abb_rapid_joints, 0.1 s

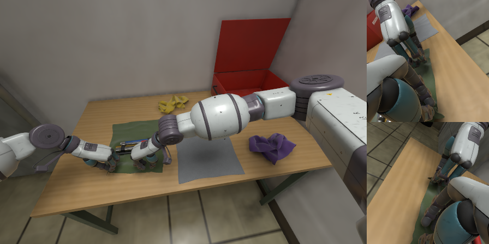R joints 104 36 -105 118 61 -40 16, 543 76 836, 1 0 -100, 26 97 0, 15, tips 21 40 153, 30 76 155, 6 76 155. L joints 92 68 -87 112 105 -52 -56, 565 243 840, 0 1 -100, -2 100 1, 0, tips 21 -53 150, 29 -69 154, 6 -65 152. Torso joints 460. Base. Head -12 45. Camera 206 -17 1421, 69 -15 -71, -21 -98 0
T_ROB_R: MoveAbsJ [104.0,35.8,-104.6,118.0,61.1,-39.8,16.3], vmax, fine, tool0;
T_ROB_R: g_MoveTo 15.3;
T_ROB_R: Set_thumb [21.1,40.3,153.1];
T_ROB_R: Set_index [30.2,75.7,154.8];
T_ROB_R: Set_middle [5.7,76.3,154.6];
T_ROB_L: MoveAbsJ [91.7,67.7,-87.3,112.3,104.9,-51.7,-56.4], vmax, fine, tool0;
T_ROB_L: g_MoveTo 0.0;
T_ROB_L: Set_thumb [20.7,-53.2,150.5];
T_ROB_L: Set_index [28.7,-68.9,153.7];
T_ROB_L: Set_middle [6.2,-65.4,152.4];
Set_torso [460.4];
Set_base [0.0,0.0,0.0];
Set_head [-12.1,45.0];

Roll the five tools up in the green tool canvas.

T_ROB_R: MoveAbsJ [103.8,36.2,-104.5,118.1,60.9,-39.3,16.1], vmax, fine, tool0;
T_ROB_R: g_MoveTo 19.6;
T_ROB_R: Set_thumb [21.1,37.1,153.1];
T_ROB_R: Set_index [30.2,78.4,154.8];
T_ROB_R: Set_middle [5.7,78.1,154.6];
T_ROB_L: MoveAbsJ [91.8,67.7,-87.3,112.3,104.9,-51.7,-56.4], vmax, fine, tool0;
T_ROB_L: Set_thumb [25.0,-74.0,141.3];
T_ROB_L: Set_index [28.7,-52.0,146.5];
T_ROB_L: Set_middle [6.5,-60.7,150.4];
